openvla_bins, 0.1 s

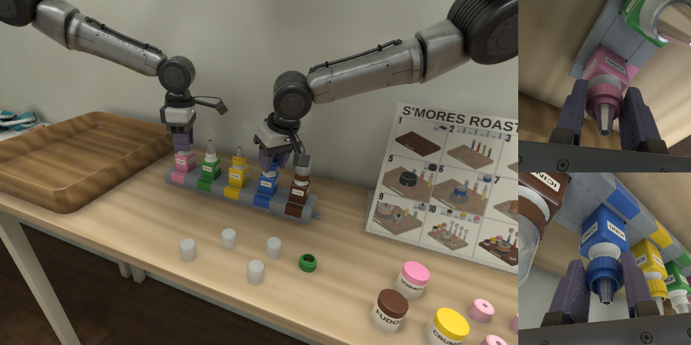R 30 -25 641, -19 71 67, -85 22 -47, 33. L -197 -78 716, -6 86 51, 1 51 -86, 33. Base. Camera 422, 6 -86 -51

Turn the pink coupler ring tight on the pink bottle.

127 128 129 126 141 136 78 128 128 128 126 165 149 80 128 128 128
